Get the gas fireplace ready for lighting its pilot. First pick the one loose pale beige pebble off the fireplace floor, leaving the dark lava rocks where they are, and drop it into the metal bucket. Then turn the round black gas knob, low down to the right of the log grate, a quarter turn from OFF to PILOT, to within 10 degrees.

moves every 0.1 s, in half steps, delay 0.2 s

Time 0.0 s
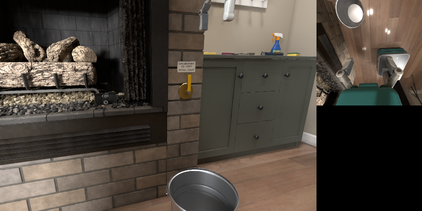C513 R531478343500600500528500404070e513429325

hold
R500502500
R500510500e500510500
R500520500e500520500
R500532500e500532500
R500540500e500540500
R500548500e500544500
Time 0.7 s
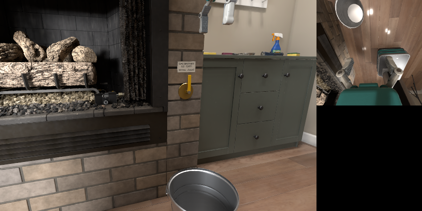C513 R531481343500600500528500404070e513433325

R500556500e500544500
R500556500e500544500
R500558500e500544500
R500558500e500544500
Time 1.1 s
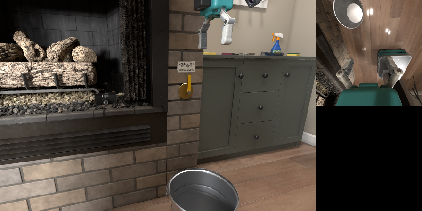C513 R531490343500600500528500404070e513443325

R500558500e500544500
R500558500e500544500
R500556500e500544500
R500556500e500544500
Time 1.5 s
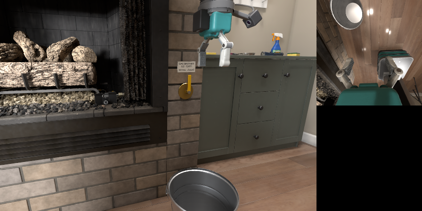C513 R531500343500600500528500404070e513453325

R500560500e500544500
R500558500e500544500
R500556500e500544500
R500558500e500544500
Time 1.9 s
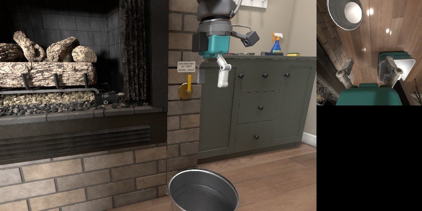C513 R531510343500600500528500404070e513463325

R500558500e500544500
R500556500e500544500
R500556500e500544500
R500558500e500544500
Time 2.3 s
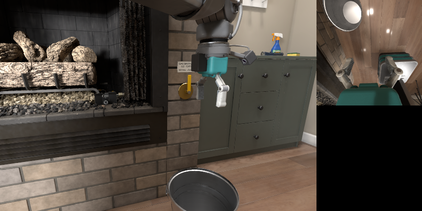C513 R531520343500600500528500404070e513473325

R500556500e500544500
R500550500e500544500
R500540500e500540500
R500524500e500524500
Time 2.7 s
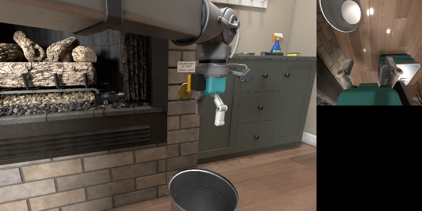C513 R531530343500600500528500404070e513483325

R498508499
hold
hold
hold
